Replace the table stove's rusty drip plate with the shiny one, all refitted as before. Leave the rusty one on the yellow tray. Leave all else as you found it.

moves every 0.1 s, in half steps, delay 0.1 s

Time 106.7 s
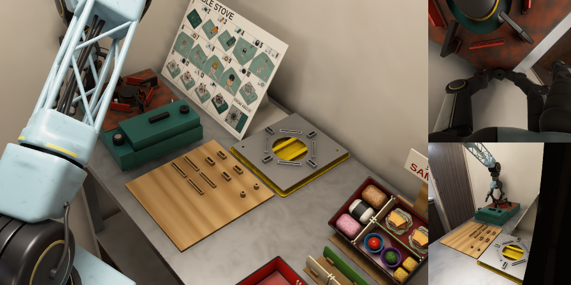C541 R410713551493600504475502403021t500476676i530606670m500521677r470607670e466587463

R502500500502484500500t500499500i500505497m500501500r500505497
R500500500498532502500
R500500500495572503500t500499500m500501500
R500500500494590503500t500499500
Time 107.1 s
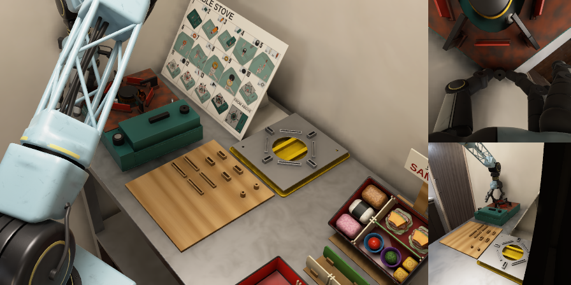C541 R410713551493600504466501406024t500475676i530611668m500523677r470611667e466587463

R500498500494592503500t500498500m500501500
R500498500494578503500t500502500i500513490m500498500r500512490
R500500498496548501500t500506498i500509493m500492498r500508494
R502500498500506500500t500509497i500498501m500488496r500498502
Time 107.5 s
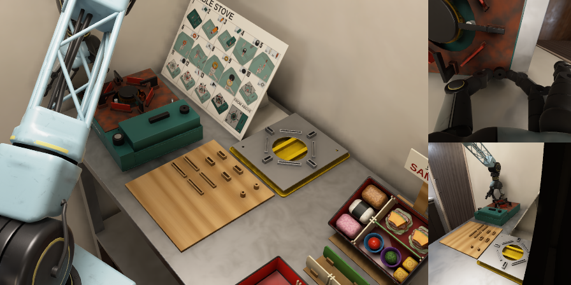C541 R410713551493600504418496443025t500475676i530617663m500523677r470617663e459582462

R502500498502456498500i500492506m500489496
R502500500505422497500t500508498i500492506m500489497r500492506
R500498500506410497500i500492505r500492505
R500498498508410497500i500492505r500492505
